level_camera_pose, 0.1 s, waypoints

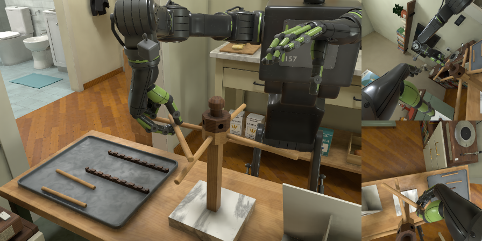R -25 304 568, 65 74 17, -73 67 -16, 8, tips 15 35 124, 24 58 126, 6 58 125, -10 43 56, -22 41 51. L 208 205 573, -49 76 -43, 83 56 6, 96, tips 15 12 123, 21 -106 124, 4 -106 125, -13 -107 122, -28 -104 102. Base. Camera 1430, -1 46 89, 100 3 0
R494576392565574517427567484008t500500500i500500500m500500500r500500500l500500500 L552551393451576457583556506096t500500500i500500500m500500500r500500500l500500500 B500500500

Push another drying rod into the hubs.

R505578386566573517429568484000t501508498i499495499m500497499r500499500l501500500
